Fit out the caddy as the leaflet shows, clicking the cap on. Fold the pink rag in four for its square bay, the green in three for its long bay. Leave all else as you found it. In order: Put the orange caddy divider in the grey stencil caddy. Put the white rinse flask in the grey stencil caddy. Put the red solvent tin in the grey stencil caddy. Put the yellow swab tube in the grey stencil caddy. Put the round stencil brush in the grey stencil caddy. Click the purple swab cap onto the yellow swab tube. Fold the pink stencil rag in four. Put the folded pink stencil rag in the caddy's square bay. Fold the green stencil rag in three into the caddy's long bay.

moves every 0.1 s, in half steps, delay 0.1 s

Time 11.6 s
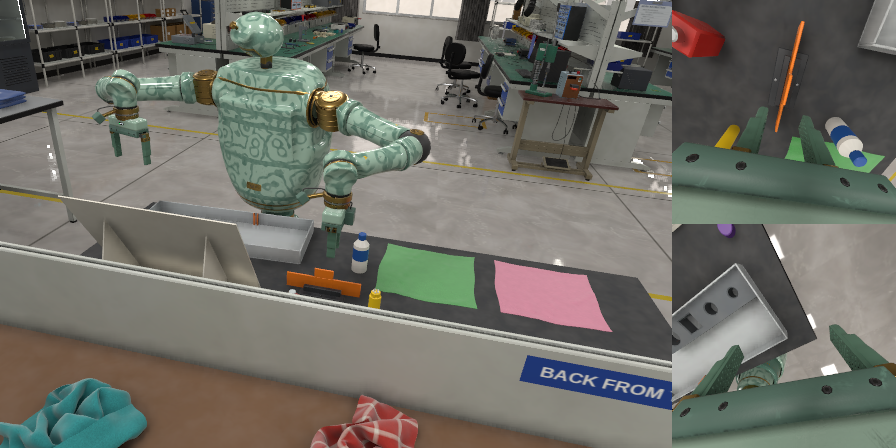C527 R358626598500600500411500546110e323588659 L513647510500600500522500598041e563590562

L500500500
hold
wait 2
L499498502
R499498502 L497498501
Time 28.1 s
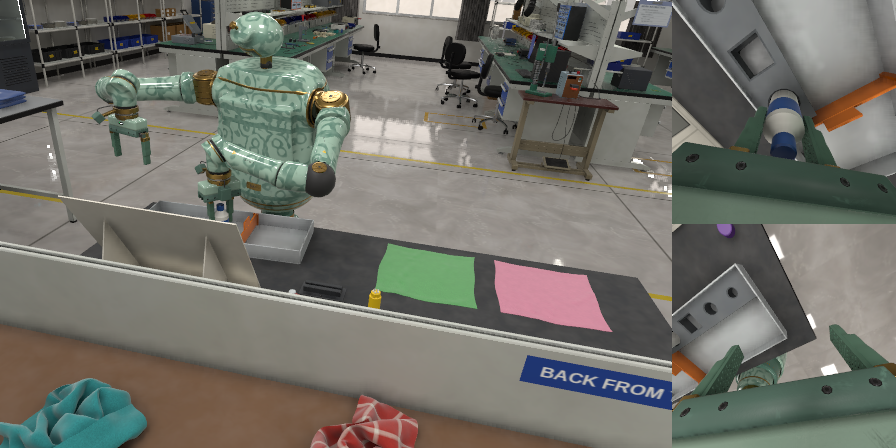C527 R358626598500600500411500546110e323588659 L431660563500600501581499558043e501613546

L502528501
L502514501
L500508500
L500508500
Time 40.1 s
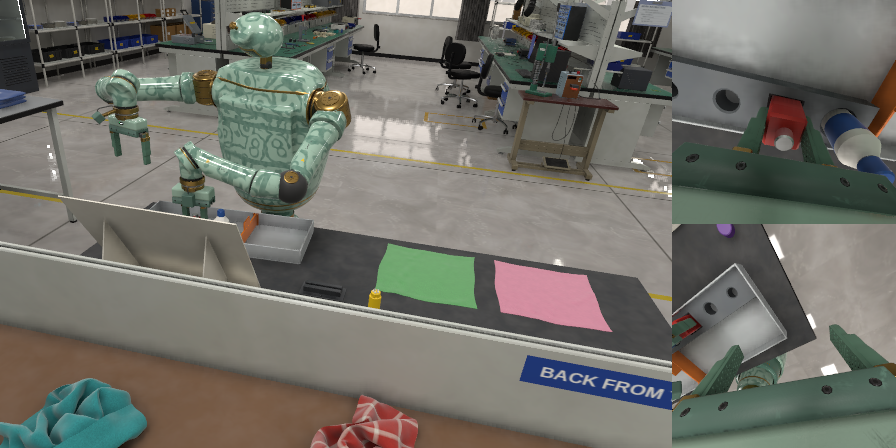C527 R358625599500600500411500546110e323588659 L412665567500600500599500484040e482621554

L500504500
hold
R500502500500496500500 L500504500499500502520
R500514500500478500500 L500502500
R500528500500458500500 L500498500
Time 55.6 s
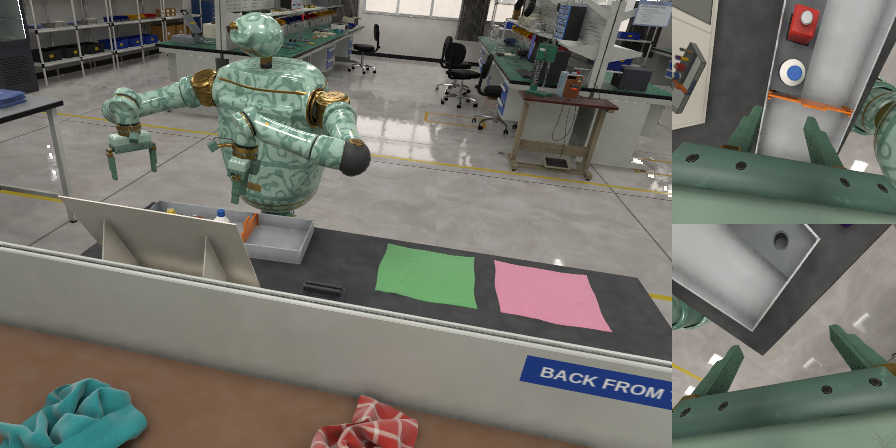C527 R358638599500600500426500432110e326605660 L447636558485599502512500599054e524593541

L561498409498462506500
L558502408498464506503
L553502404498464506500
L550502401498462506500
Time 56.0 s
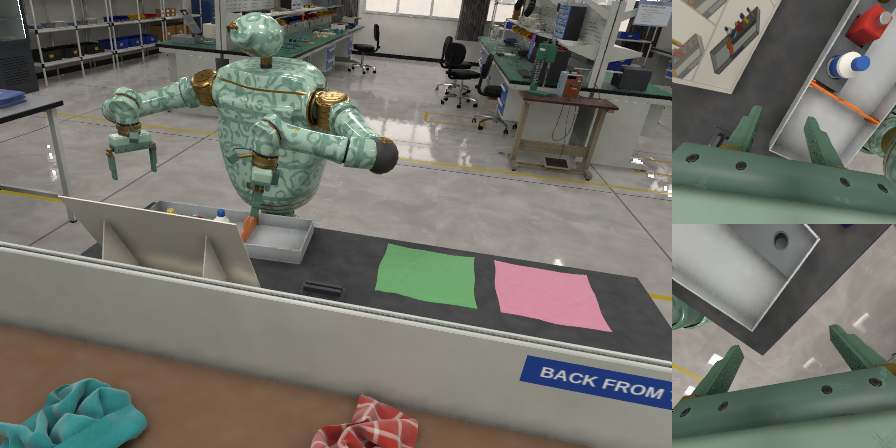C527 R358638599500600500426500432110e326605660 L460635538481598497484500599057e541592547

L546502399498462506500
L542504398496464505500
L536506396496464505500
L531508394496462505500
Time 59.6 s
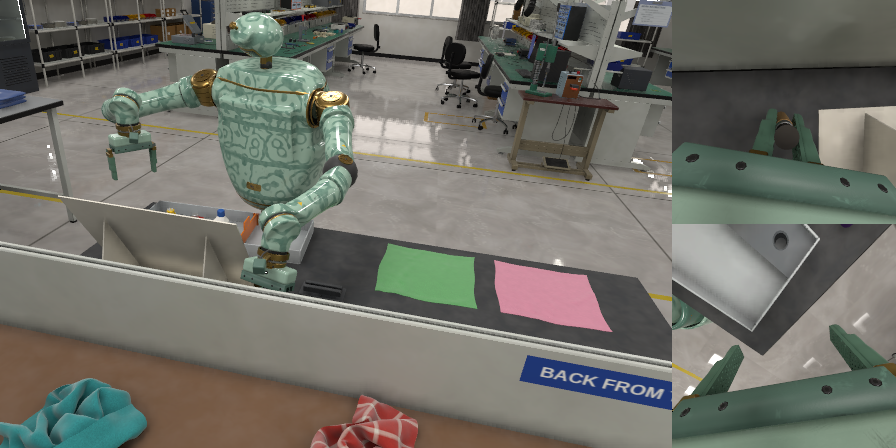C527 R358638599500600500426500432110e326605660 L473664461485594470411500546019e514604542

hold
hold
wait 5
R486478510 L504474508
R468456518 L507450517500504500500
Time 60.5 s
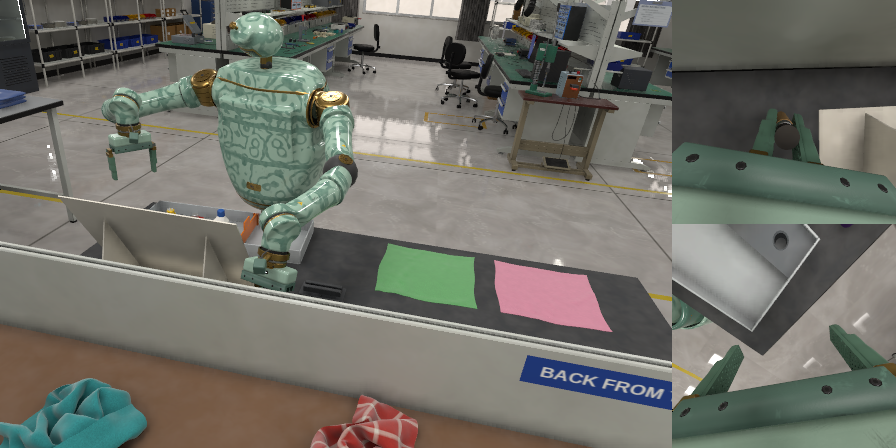C527 R356637599500600500426500432110e326604660 L473663462485594470411500546019e516604542

R448444528e483446543 L513432541499510502500
R436448533 L517428565502516501500
R436464533 L516428582502520501500e590470517
R443482529 L509432590502520501500
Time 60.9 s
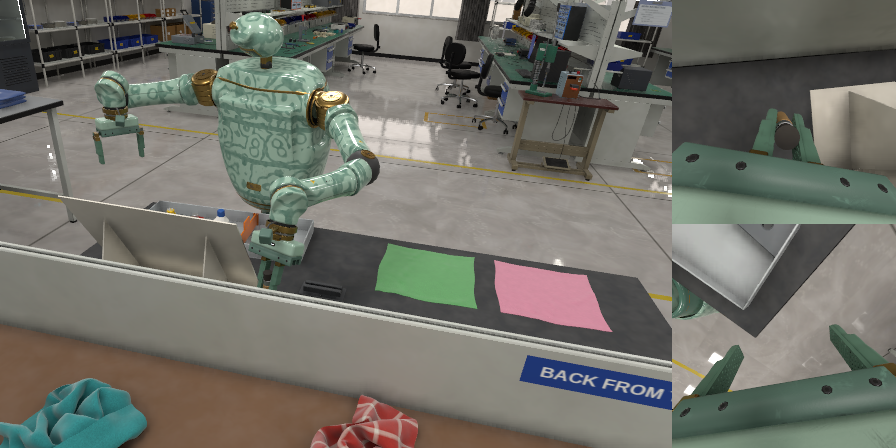C527 R346627605500600500426500432110e323596668 L476650471482594470415501553019e528601544

R466494518 L499436593503520499500
R489498507 L492440595503522499500
L485446597503522499500
L478448598502520501500
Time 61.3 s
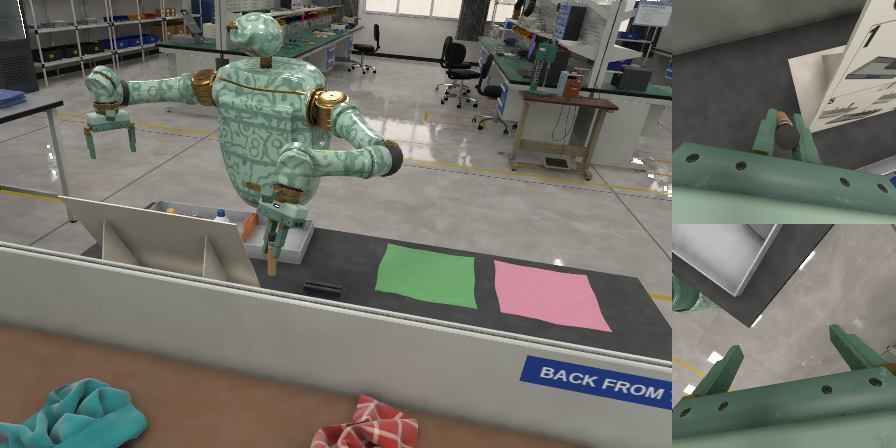C527 R340626608500600500426500432110e323594674 L475637491478594473424501565019e544595548

L469452599502520501500
L463458599503522499500
L459462598503522499500
L456466597502520501500
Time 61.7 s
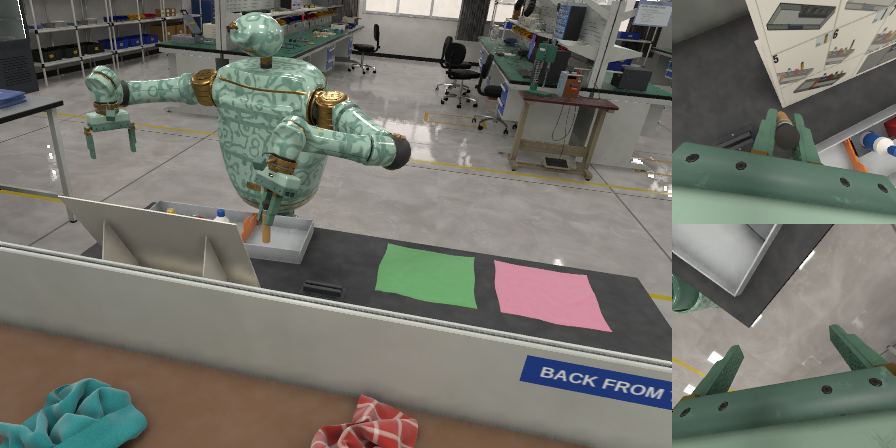C527 R340626608500600500426500432110e323593674 L468627512474594477434501576019e548591550

L449470597502520501500
L445472597503520499500
L441476596503522499500
L437480595502522501500
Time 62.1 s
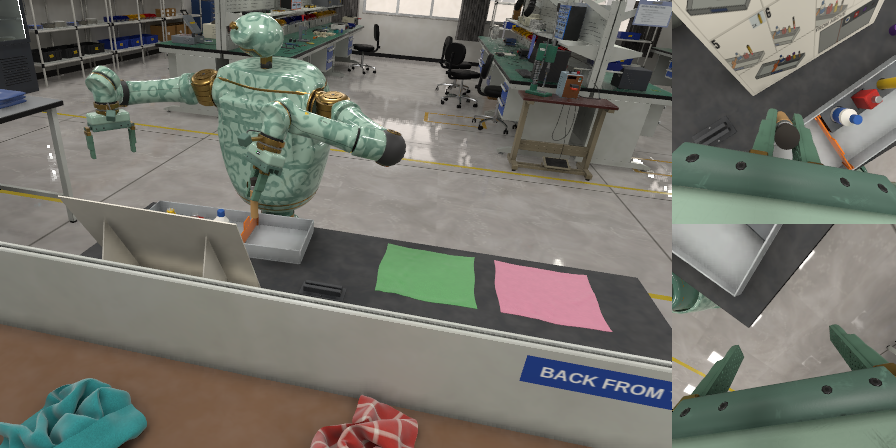C527 R340626608500600500426500432110e323593674 L457621532471594481446501584019e544587548

L433484593502520501500
L430488590500520500500
L427492587500520500500
L426494584502522501500
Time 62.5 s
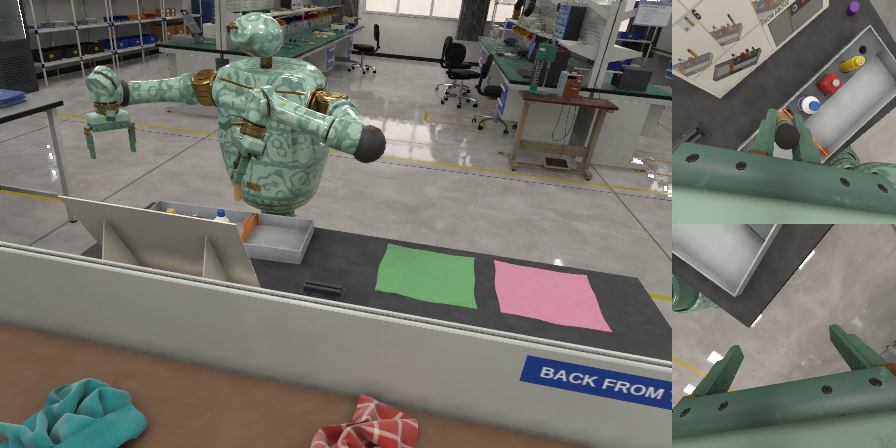C527 R340626608500600500426500432110e323593674 L443618551469594485459501591019e530584542

L423498581502522501500
L420502578500520500500
L415508572500520500500e392504500
L413512567499520502500e393516509
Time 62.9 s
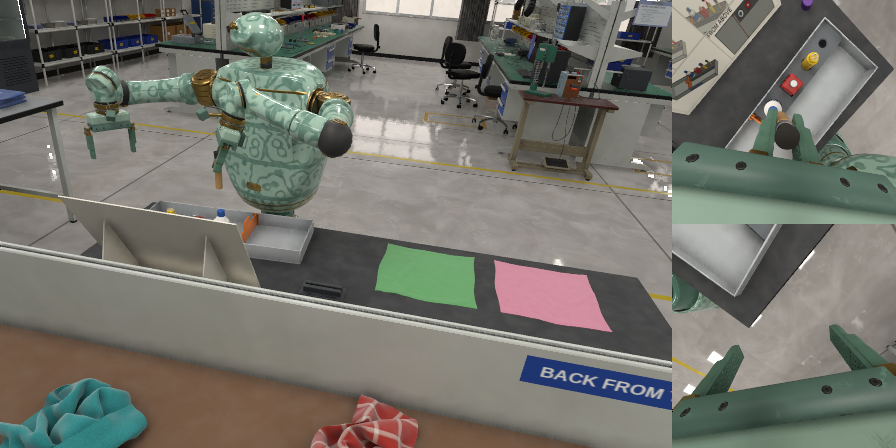C527 R340626608500600500426500432110e323593674 L426618568468594491473501596019e509581539

L411518562501520503500e397522517
L407522554501520503500e401526523
L404530545501520503500e407538529
L404536532499520502500e416544534
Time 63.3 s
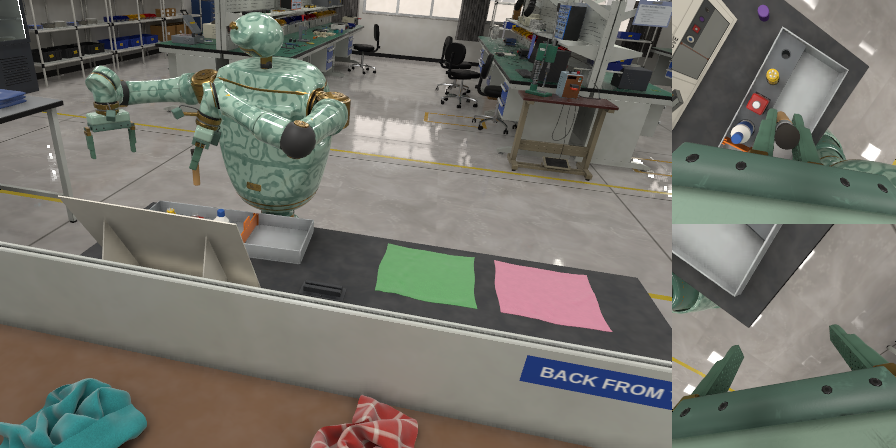C527 R340626608500600500426500432110e323594674 L406622580467594496488500599019e486584542

L413540518499518502500e432548536
L424542505499516502500
L431544491499514502500
L437546480499514502500
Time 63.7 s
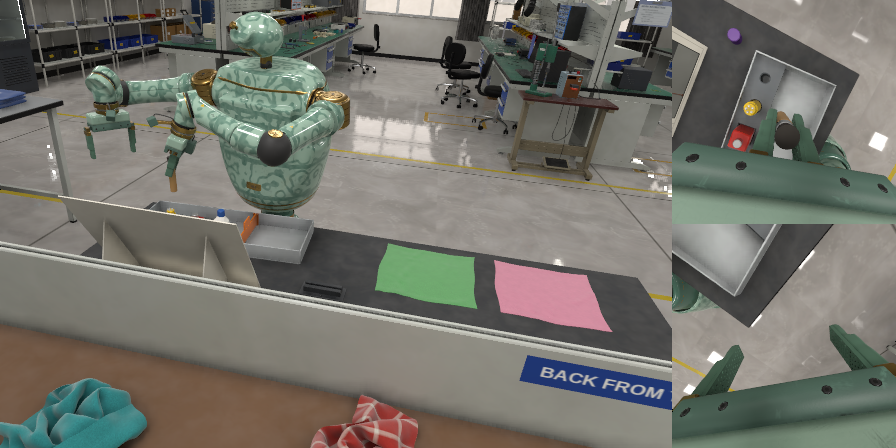C527 R340626608500600500426500432110e323593674 L388631584467594501501500600019e470593550

L445548468501514503500
L453548460499514504500
L460544456499514504500
L470538460499512502500
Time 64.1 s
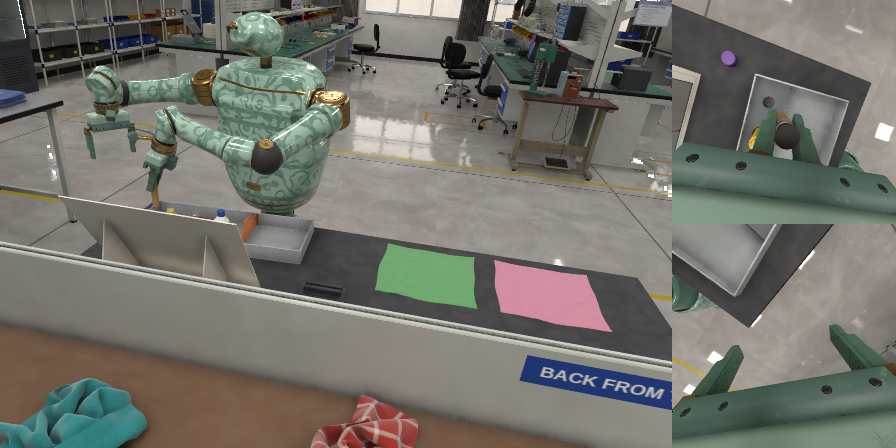C527 R340626608500600500426500432110e323593674 L377641577467594504512500599019e464602555

L484524473
L496510488
hold
hold
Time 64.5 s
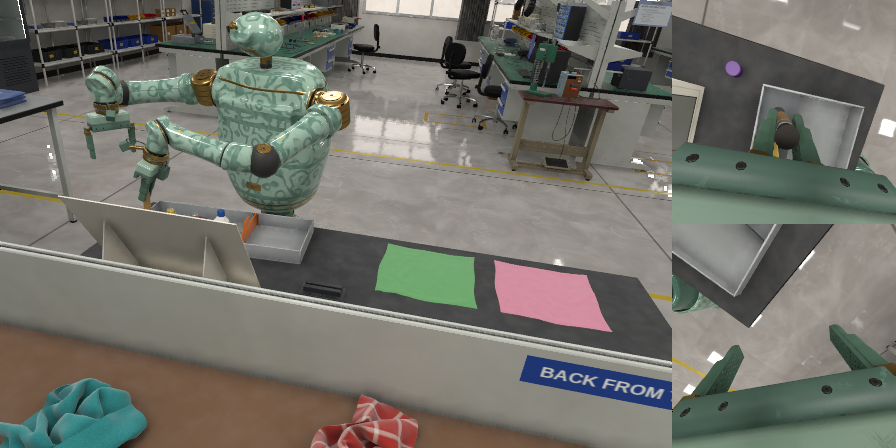C527 R340626608500600500426500432110e323593674 L374646573466594505516500599019e463605558

hold
hold
L500518500
L499536497
L499538497
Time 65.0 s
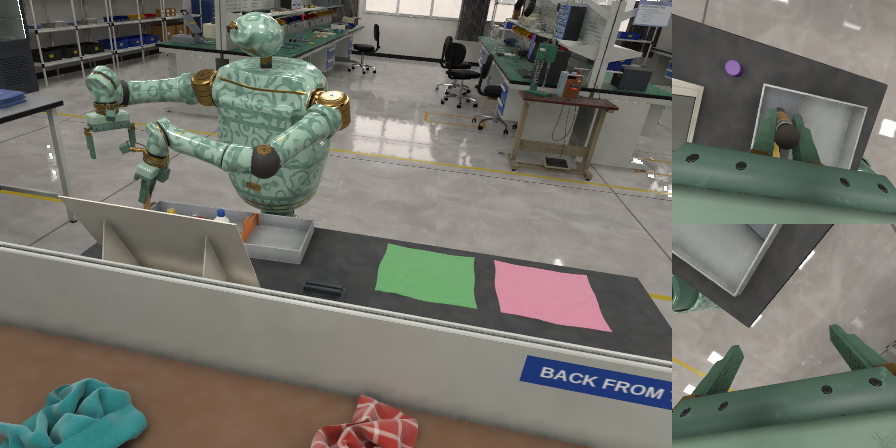C527 R340626608500600500426500432110e323593674 L373648572466594506516500599019e463606558

L501530498
L502526501
L502526501
L500530500
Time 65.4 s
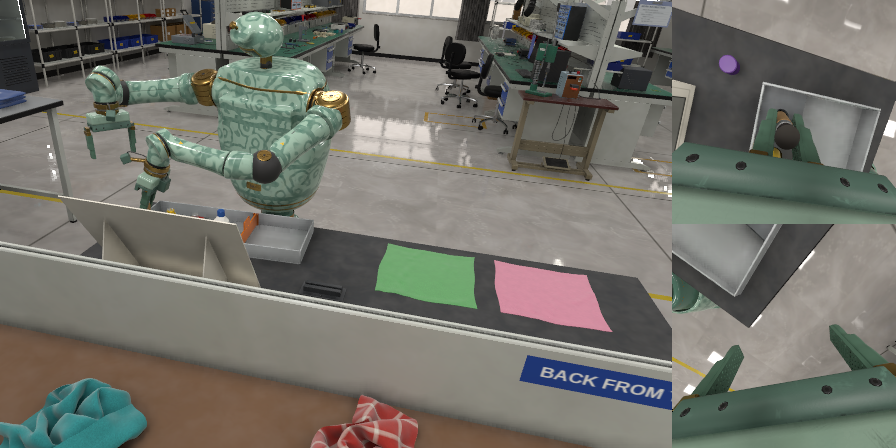C527 R340626608500600500426500432110e323593674 L373655572466594506516500599019e463610559

L500536500
L502536501
L502528501
L502516501
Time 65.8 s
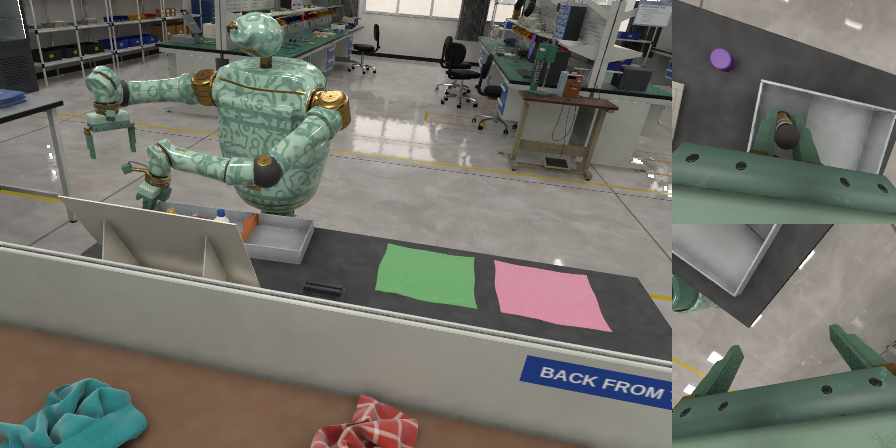C527 R340626608500600500426500432110e323593674 L373663572466594506516500599019e464614561

hold
hold
hold
L500502500500500500521
R501498496500500500493 L500500500
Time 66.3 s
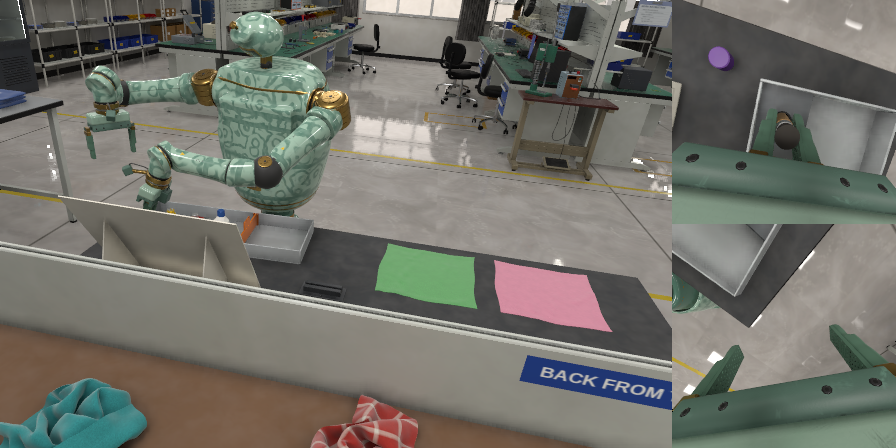C527 R340626608500600500426500432110e323593674 L373663572466594505516500599019e464615561

R507498468500508500500
R515500438500516500483 L499490502
R522508412500524500500 L500468500
R524520400499528502472 L503442499
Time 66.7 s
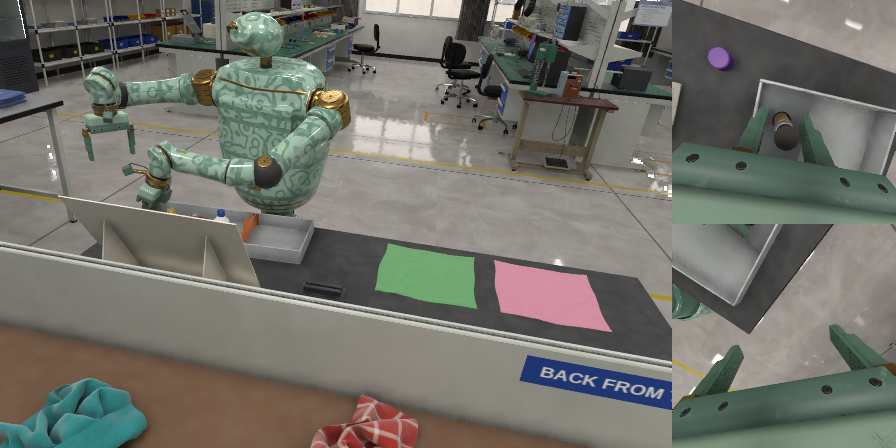C527 R341626601500600500423500437110e323594666 L373663572466594505516500599040e464614561

R525532399499528502500 L507424498
R526542401497528501490 L515418495501500498500
R525552403497528501500 L543436479500500494500
R524560409497530501494 L574460464499500491500
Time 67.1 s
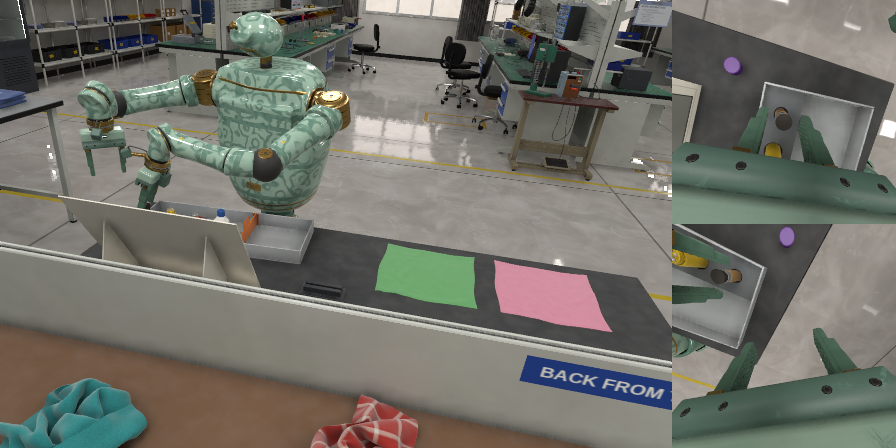C527 R347634577501600501410501457072e331599641 L376647571467594505516500599040e466605555

R522568412497530501500 L594474455500500489500
R522574419497528501500 L601480453500502489500
R519582428497528501500 L602482451498502489500
R516586436495528502500 L602486451498500487500
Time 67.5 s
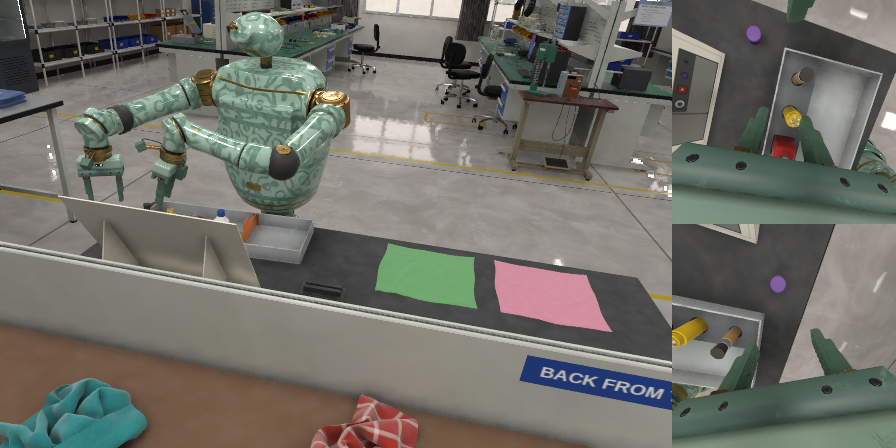C527 R351647561501600501403501474066e339606630 L393642563472596504516500599040e478602548

R512582447495526502500 L602488451498500487500e579486473
R509568461497522501500 L604488452500500487500
R505540479497512501500 L604490452500500487500
R502514494 L604492452498500487500
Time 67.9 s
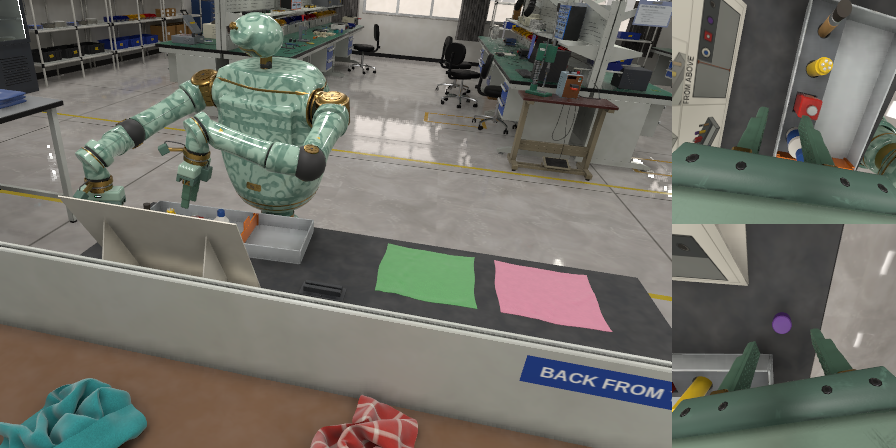C527 R354664549501600501400501493066e350613621 L414639552480598503516500599040e496599541

L604494452498500487500
L604494452498500487500
L604496450500500489500
L604498450500500489500e579494511
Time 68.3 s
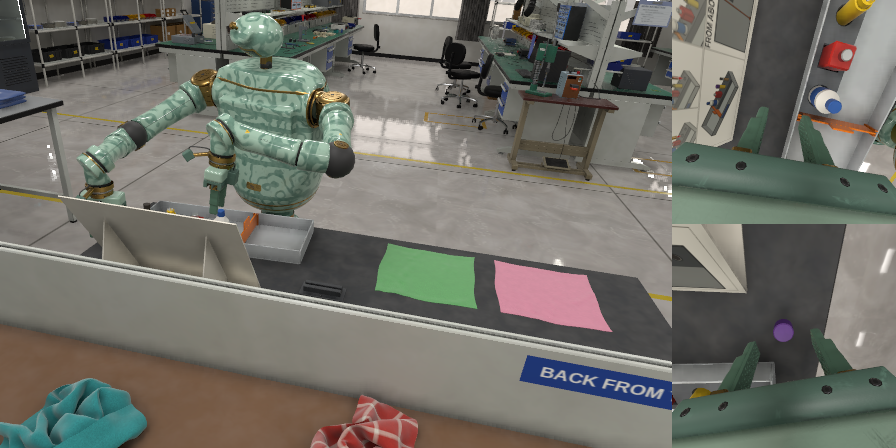C527 R354666549500600500400500495066e350614620 L436637542488599502516500599040e514594540

L604500452498500487500
L601502453498500487500
L589504457498500489500
L574506464499500491500
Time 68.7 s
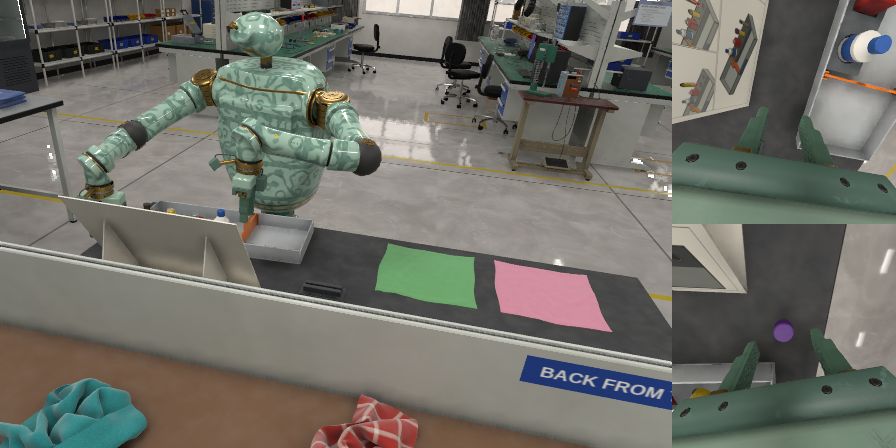C527 R354666549500600500400500495066e350614620 L457637531496600501516500599040e530593543

L543504479
L515502493
L502500501
hold
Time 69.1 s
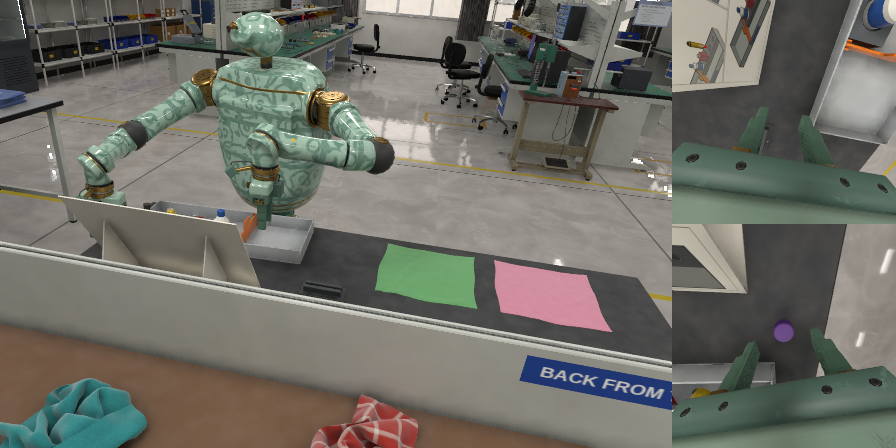C527 R354666549500600500400500495066e350614620 L467638526500600500516500599040e537592545

R500502500
R501526498
R503550499
R502552501
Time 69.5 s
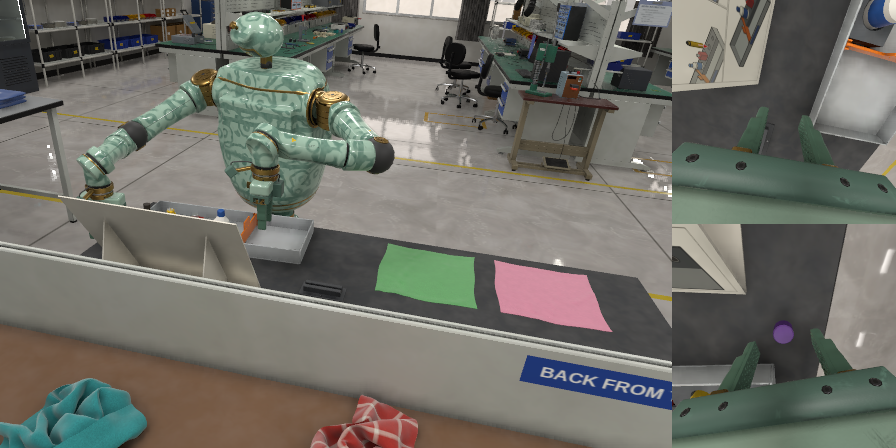C527 R354670548500600500400500495066e352616620 L468638526500600500516500599040e537592545

R500542500
R500522500
hold
hold
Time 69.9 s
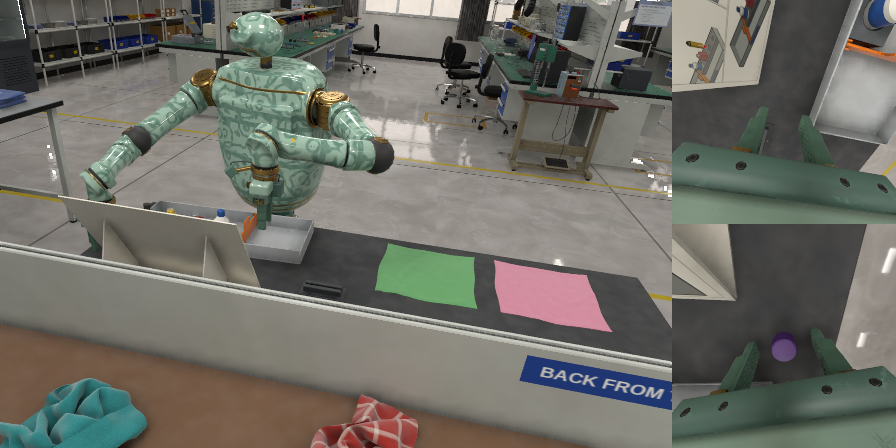C527 R354677548500600500400500495066e354618620 L467638526500600500516500599040e537592545

R499500502
R499500502500500500460
R500498500500500500460
R500498500500500500460
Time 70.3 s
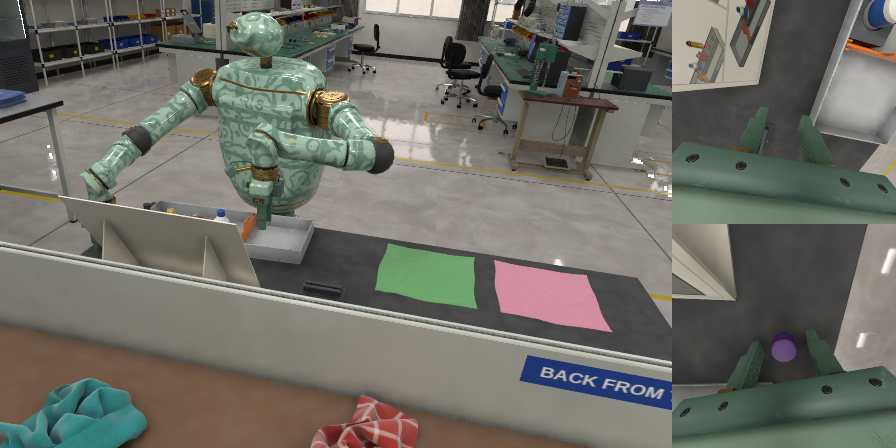C527 R354677548500600500400500495039e354618620 L467638526500600500516500599040e537592545

R500498500500500500471
hold
hold
R505474504500498500500
R510448508500494500500
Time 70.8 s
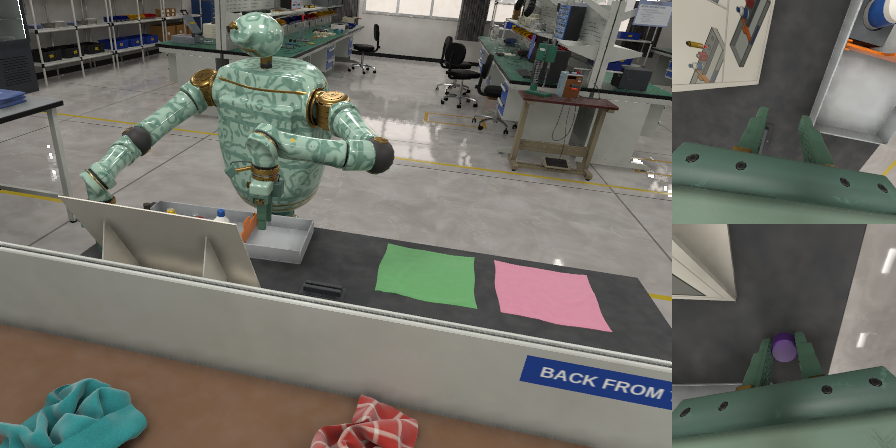C527 R354677548500600500400500495029e354618620 L467638526500600500516500599040e537592545

R528426518500484500500
R548418527500474500500
R561416536503468499500
R568422541504468499500
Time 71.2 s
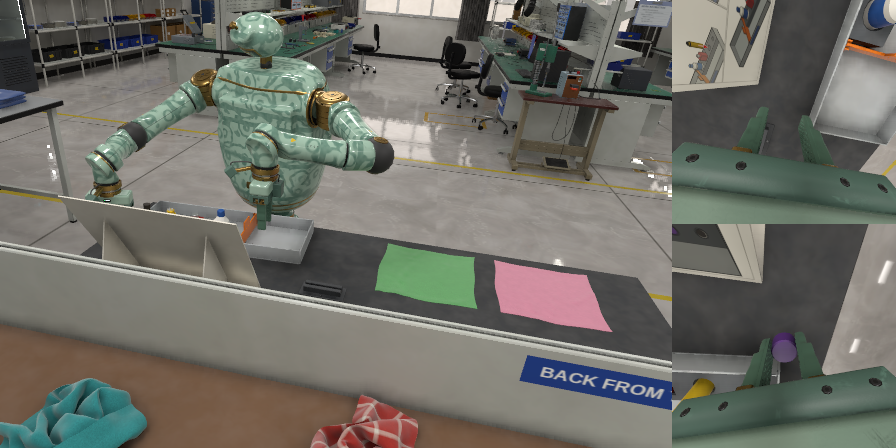C527 R360663551500600498401499484029e349615623 L467638526500600500516500599040e537592545

R574428543503468499500
R580438545503466499500
R583446548503466499500e495472490
R583456548504468499500e501474485
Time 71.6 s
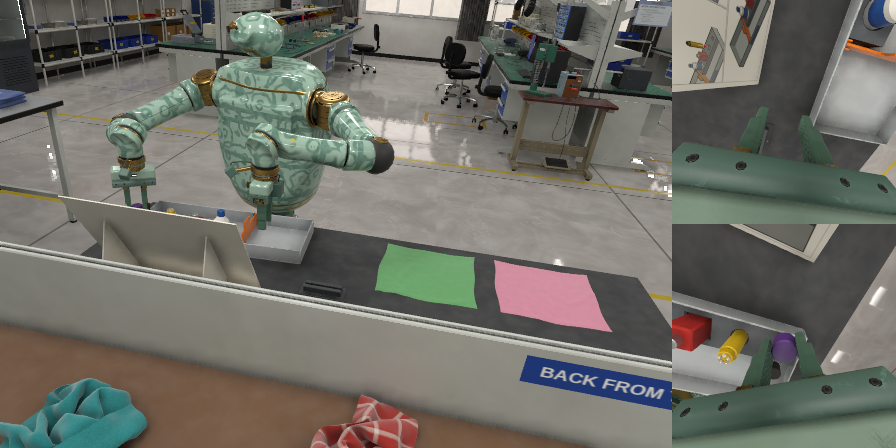C527 R377646561500600499410499457029e344607623 L467638526500600500516500599040e537592545

R574474543503474499500e505482485
R560490534503480499500e508492488
R537496521503488499500
hold
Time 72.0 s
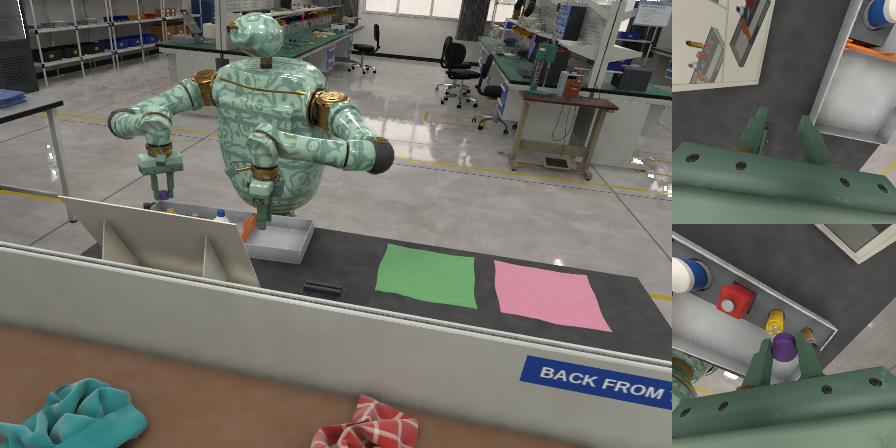C527 R391642568500600500418500443029e345605621 L467638526500600500516500599040e537592545

hold
hold
R502520501
R503542499
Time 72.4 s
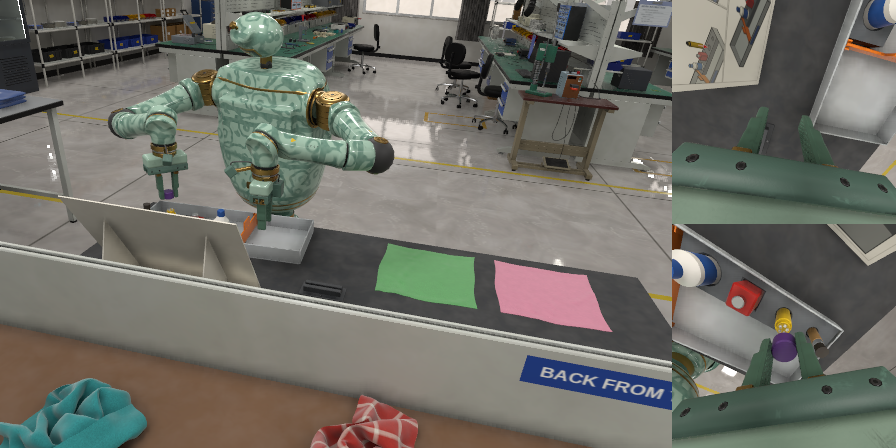C527 R392642569500600500419501442029e346604621 L467638526500600500516500599040e537592545

R503544499
R503534499
R502526501497498501500
R502520501
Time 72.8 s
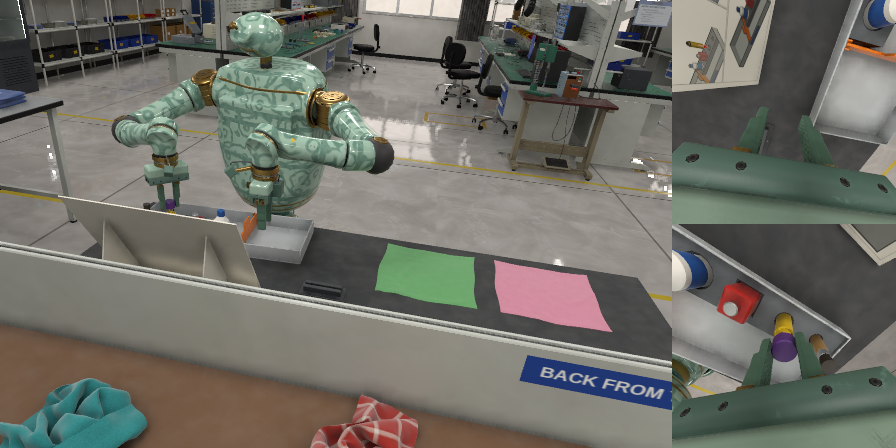C527 R393650569500600501419501442029e347611622 L467638526500600500516500599040e537592545

R500516500
R500514500e507518505
hold
hold
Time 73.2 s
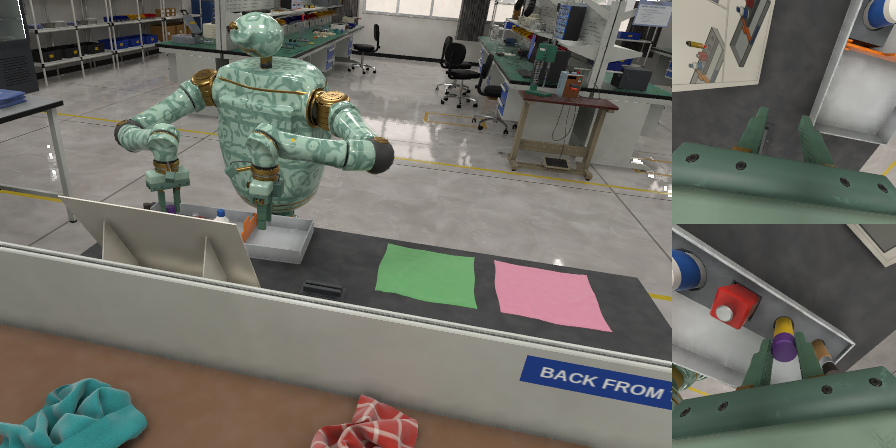C527 R393654569500600500419500441029e348614623 L467638526500600500516500599040e537592545

hold
R499510502
R501514503
R501514503
R500514500
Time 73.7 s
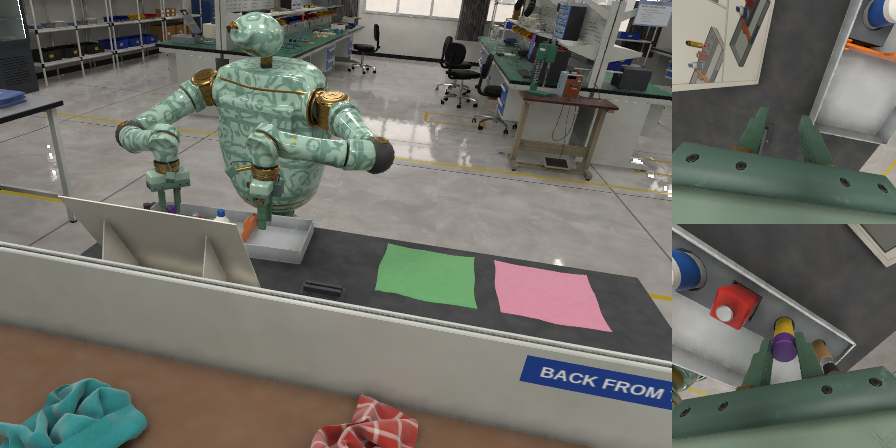C527 R393654569500600499419499441029e349615623 L468638526500600500516500599040e537592545

hold
hold
R499506502
R499496502
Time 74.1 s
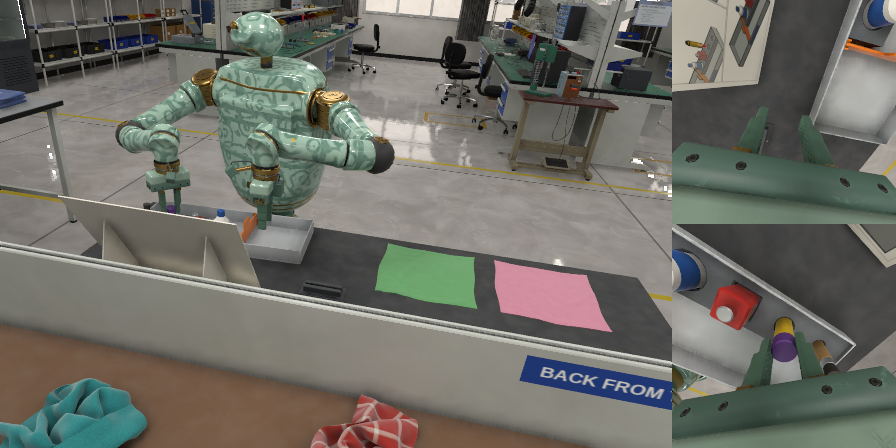C527 R393654569500600500419500441029e349615623 L468638526500600500516500599040e537592545

R499488502
R499482502
R501486503
hold
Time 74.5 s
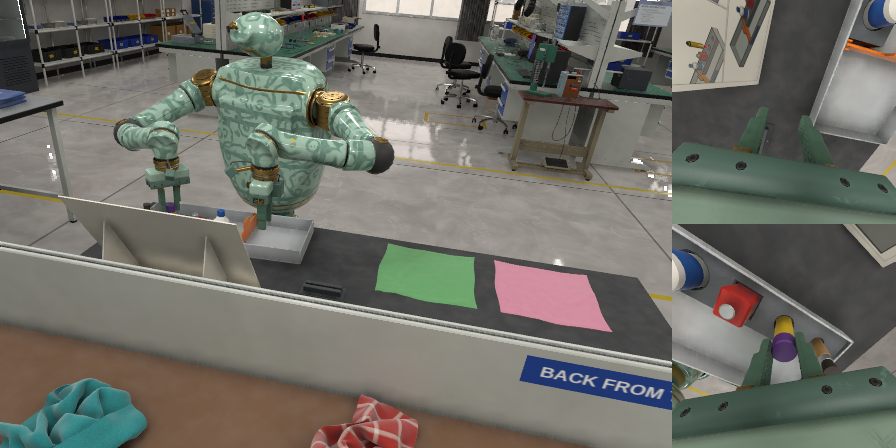C527 R393652569500600500419500441029e348612622 L467638526500600500516500599040e537592545

R500498500
hold
hold
R500510500
R500518500500500500521
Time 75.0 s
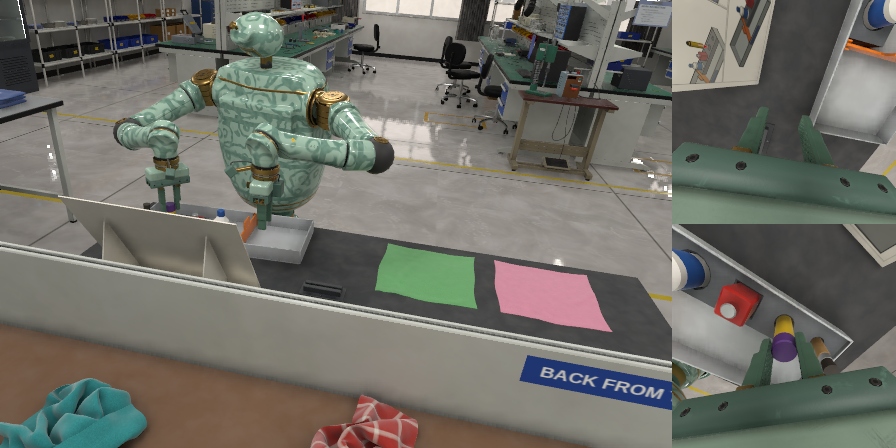C527 R393651569500600500419500441029e348612622 L467638526500600500516500599040e537592545

R501514503
hold
hold
hold
